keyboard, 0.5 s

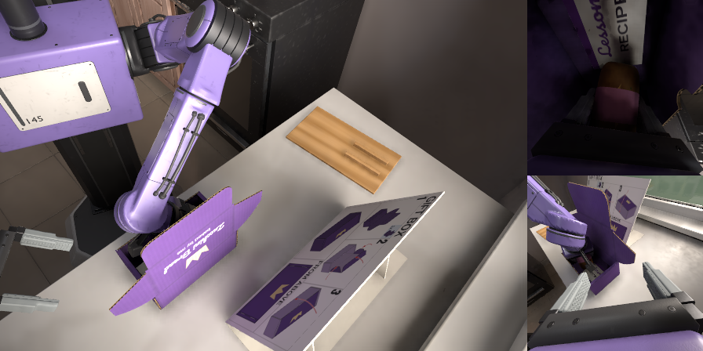R -293 605 203, 86 50 5, 10 -8 -99, 94. L -89 771 367, 42 87 25, -44 -5 90, 65. Base. Camera 828, 6 83 56, 100 -7 0

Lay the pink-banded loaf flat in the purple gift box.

L> a15 r12 s14 k6 q4 j9 x3
